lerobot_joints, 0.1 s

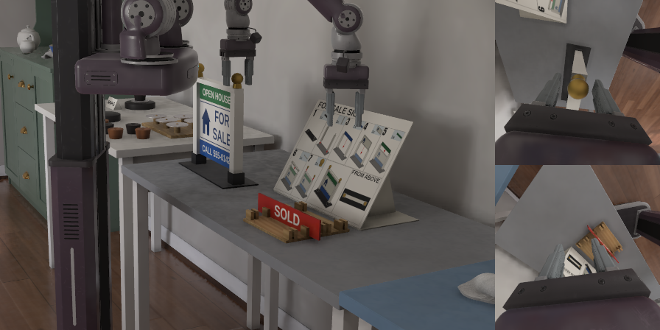R joints 9 22 54 56 0 48 -99, 504 -259 304, 1 0 -100, -100 0 -1, 51. L joints 35 -4 43 125 1 16 81, 246 316 314, 1 0 -100, -89 -46 0, 60. Torso joints 845. Base. Camera 327 -1978 602, -2 97 -23, 100 2 2
{"right_j1.pos": 8.9, "right_j2.pos": 21.8, "right_j3.pos": 53.8, "right_j4.pos": 55.9, "right_j5.pos": -0.1, "right_j6.pos": 48.1, "right_j7.pos": -98.9, "right_grip.pos": 55, "left_j1.pos": 34.9, "left_j2.pos": -4.3, "left_j3.pos": 43.0, "left_j4.pos": 125.2, "left_j5.pos": 1.1, "left_j6.pos": 15.8, "left_j7.pos": 81.1, "left_grip.pos": 64, "t1.pos": 845.0, "forward.pos": 0.0, "left.pos": 0.0, "turn_left.pos": 0.0}

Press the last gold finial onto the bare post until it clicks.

{"right_j1.pos": 8.9, "right_j2.pos": 21.7, "right_j3.pos": 53.8, "right_j4.pos": 56.0, "right_j5.pos": -0.1, "right_j6.pos": 48.1, "right_j7.pos": -98.9, "right_grip.pos": 55, "left_j1.pos": 34.9, "left_j2.pos": -4.3, "left_j3.pos": 43.0, "left_j4.pos": 125.2, "left_j5.pos": 1.1, "left_j6.pos": 15.8, "left_j7.pos": 81.1, "left_grip.pos": 64, "t1.pos": 845.0, "forward.pos": 0.1, "left.pos": 0.2, "turn_left.pos": 0.0}
